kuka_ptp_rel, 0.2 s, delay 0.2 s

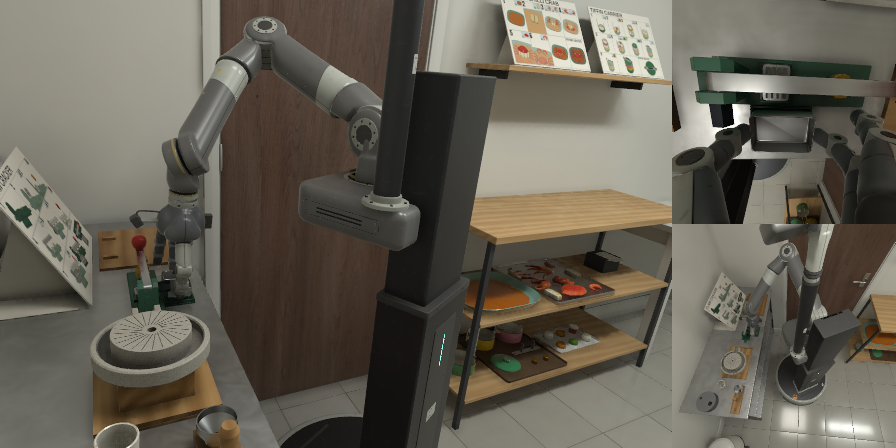R joints 3 61 62 127 109 -61 -19, 353 331 47, 10 4 -99, 88 -46 7, 80, tips 0 -55 176, 30 95 176, 0 48 178, -30 94 176. Torso joints 853. Base. Camera -484 912 529, 55 -77 -32, -80 -60 8

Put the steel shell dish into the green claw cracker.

PTP_REL {A1 -0.11, A2 -0.17, A3 -0.15, A4 0.75, A5 -0.58, A6 0.27, A7 0.87}
GRIP(64.9)
